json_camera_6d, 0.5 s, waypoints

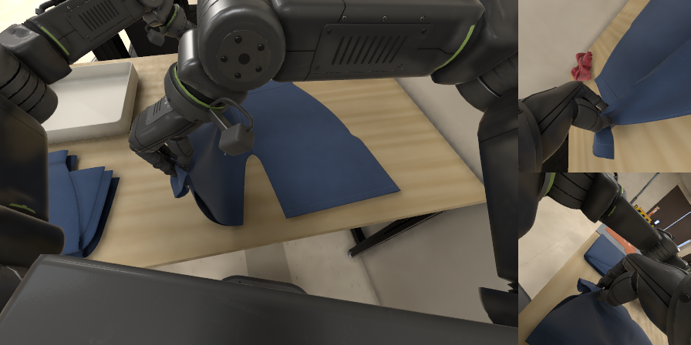R -123 -6 311, -6 53 85, -99 7 -12, 0, tips 10 29 105, 18 39 104, 2 40 106, -11 38 102, -23 40 92. L -142 -279 581, -6 46 89, -96 23 -18, 0, tips 13 -31 105, 18 -44 106, 1 -43 105, -11 -38 102, -24 -73 92. Base. Head 8 58. Camera 461, 0 -53 -85
{"right": {"position": [-0.123, -0.006, 0.311], "rotation": [0.117, 0.846, -0.520, -0.991, 0.065, -0.117], "gripper": 0.000, "thumb": [0.010, 0.029, 0.105], "index": [0.018, 0.039, 0.104], "middle": [0.002, 0.040, 0.106], "ring": [-0.011, 0.038, 0.102], "little": [-0.023, 0.040, 0.092]}, "left": {"position": [-0.142, -0.279, 0.581], "rotation": [0.284, 0.860, -0.424, -0.957, 0.228, -0.180], "gripper": 0.000, "thumb": [0.013, -0.031, 0.105], "index": [0.018, -0.044, 0.106], "middle": [0.001, -0.043, 0.105], "ring": [-0.011, -0.038, 0.102], "little": [-0.024, -0.073, 0.092]}, "base": [0.000, 0.000, 0.000], "head": [0.141, 1.013]}

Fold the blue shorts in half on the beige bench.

{"right": {"position": [-0.018, -0.040, 0.298], "rotation": [0.132, 0.844, -0.520, -0.985, 0.055, -0.161], "gripper": 0.000, "thumb": [0.017, 0.067, 0.084], "index": [0.014, 0.020, 0.093], "middle": [0.005, 0.029, 0.099], "ring": [-0.011, 0.038, 0.102], "little": [-0.023, 0.041, 0.092]}, "left": {"position": [-0.091, -0.297, 0.572], "rotation": [0.305, 0.871, -0.384, -0.947, 0.236, -0.215], "gripper": 0.000, "thumb": [0.018, -0.068, 0.083], "index": [0.016, -0.023, 0.095], "middle": [0.004, -0.034, 0.100], "ring": [-0.011, -0.038, 0.102], "little": [-0.023, -0.074, 0.092]}, "base": [0.000, 0.000, 0.000], "head": [0.144, 1.012]}
